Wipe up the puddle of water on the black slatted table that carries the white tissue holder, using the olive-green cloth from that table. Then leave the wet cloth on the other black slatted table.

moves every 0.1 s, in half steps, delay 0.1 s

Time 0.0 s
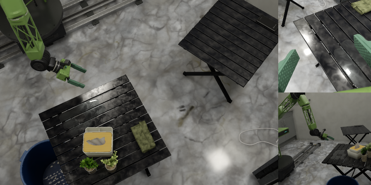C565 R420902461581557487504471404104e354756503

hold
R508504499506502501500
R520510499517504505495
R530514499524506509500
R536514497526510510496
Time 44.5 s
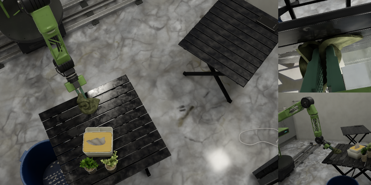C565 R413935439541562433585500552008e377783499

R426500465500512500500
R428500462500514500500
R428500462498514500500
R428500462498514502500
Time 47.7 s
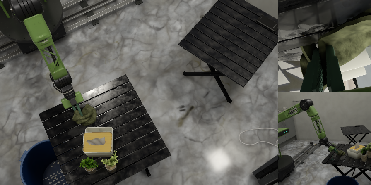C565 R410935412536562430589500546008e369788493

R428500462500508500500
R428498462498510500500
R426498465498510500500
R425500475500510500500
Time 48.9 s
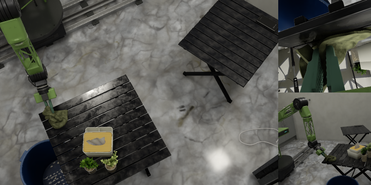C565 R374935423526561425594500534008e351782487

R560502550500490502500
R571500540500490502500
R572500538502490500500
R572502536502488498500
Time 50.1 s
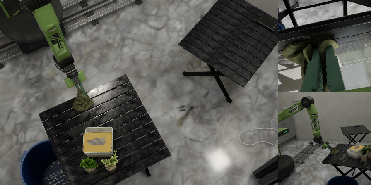C565 R420935449544562435583500556008e383782504

R526500514500494500500
R509500505
hold
hold
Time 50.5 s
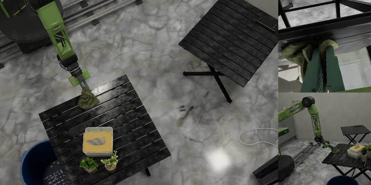C565 R424935450546562436582500558008e385782505

hold
R500482500
R504462497
R515444492
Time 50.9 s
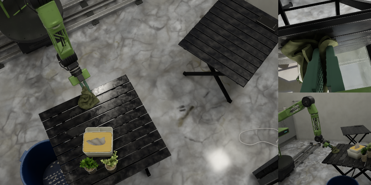C565 R424931450546561436582500558008e384778506

R528438482
R544446471498498500500
R559462461498496500500
R566474458498496500500
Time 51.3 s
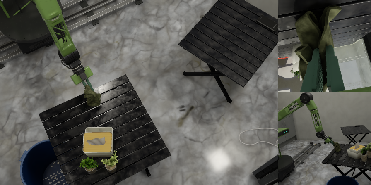C565 R433920444546561436581500559008e385770511

R566476458498496498500
R559482461
R546484467501502496500
R526490482515518478500
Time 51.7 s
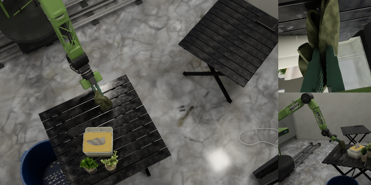C565 R446916435548560436581499559008e388772513

R509496495530538457500
R500498502537546450500
R500500502539548450500
R500500500539548448500
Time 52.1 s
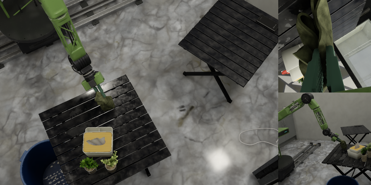C565 R447915435548560436587457525008e388772513

R500500500539548448500
R500500500539548448500
R500500500539548450500
R500500500539548450500
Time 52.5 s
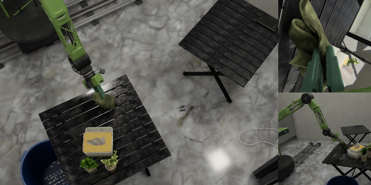C565 R447916435548560436564426478008e388772513

R500498500539548448500
R500500500539548448500
R498500500539548448500
R500500500539548450500
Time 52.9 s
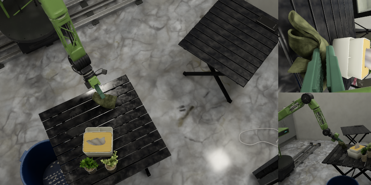C565 R447915435549560436516422439008e388772513

R500500500539548450500
R500498500539550448500
R500498500539550448500
R500500500539548450500
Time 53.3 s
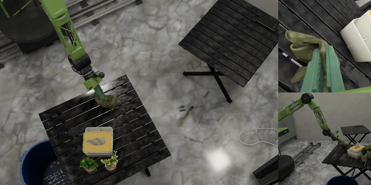C565 R447915435548560436463448423008e388772513

R500502500537546450500
R502518500527534464500
R504538497513518482500
R503554493506510489500
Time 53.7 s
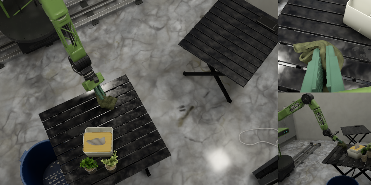C565 R448920434548560436434477429008e389776512

R503560493504508489500
R503564493505508491500
R503558491503508491500
R488540472503508493500
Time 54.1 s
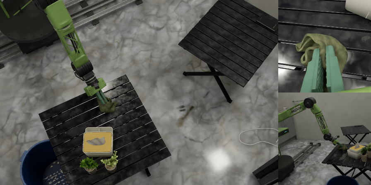C565 R449933433548559435428484432007e392788507

R466520451502508498500
R454510436502508500500
R451510431502510500500
R443508434500510500500
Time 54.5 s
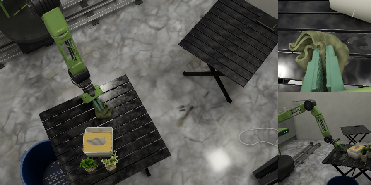C565 R440935420546558433424486436007e386792501

R438508439500510502500
R432508450500510502500
R426506455500510502500
R423506459502510500500
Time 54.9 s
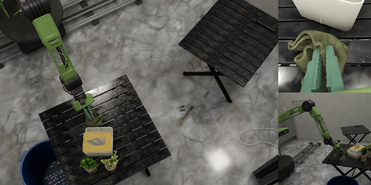C565 R426935409541558430420486442007e376793495

R423506461502510500500
R447506474500508502500
R478506489
hold
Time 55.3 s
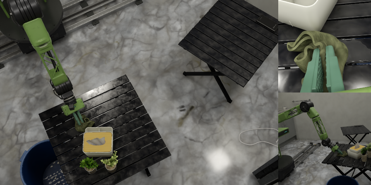C565 R416935404538558428418486445007e370793492

hold
R465506483502504502500
R434506466502508502500
R421506459500510500500
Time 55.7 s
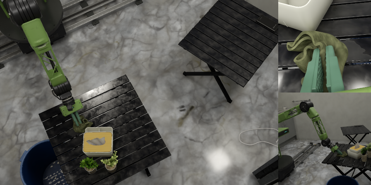C565 R409935400536558427416486447007e365793489

R423506461500510500500
R421506461500510502500
R425506471500510502500
R438506503502508502500
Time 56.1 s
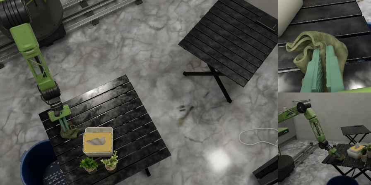C565 R393935392531558425413486453007e355793485

R459506537
R504506550500498502500
R546504550500494500500
R567502544500492500500
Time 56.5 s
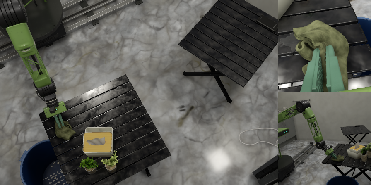C565 R393935401532558425413486452007e357790486

R573500541502492500500
R573502539502490500500
R573500539500490500500
R572502538500490500500
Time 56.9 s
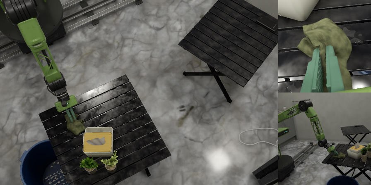C565 R409935410537558427417486447007e368790492

R573502539500490500500
R562502547500492500500
R547502556500492500500
R511500561
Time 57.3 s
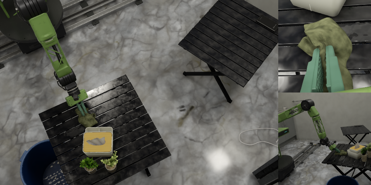C565 R423935421541558430420485442007e378789497

R473502561
R443500537502502500500
R428500507502506500500
R423500483500508500500
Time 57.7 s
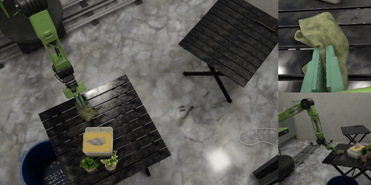C565 R412935429540558429419486443007e374786497

R425502471500508500500
R426502463500510500500
R431500462500510500500
R466500461
